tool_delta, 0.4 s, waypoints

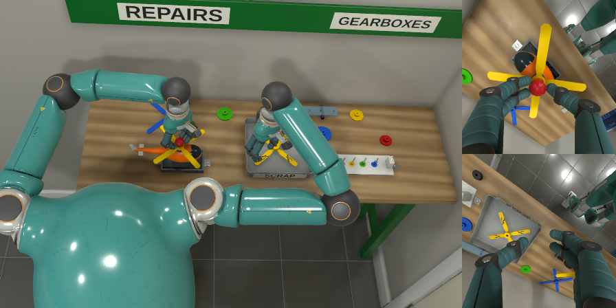R 169 1148 721, 0 100 0, -79 0 -61, 34, tips 0 -26 146, 12 25 147, -12 25 147. L -68 1222 785, 1 100 1, -71 1 -71, 24, tips 0 20 144, 12 -19 146, -12 -21 146. Base. Camera 1342, 6 85 52, 100 -7 0

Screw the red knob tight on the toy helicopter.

R500500500500500500501t500499500i500500500m500501500 L502498500500500399506t500503500i500496500m500498500 B500500500
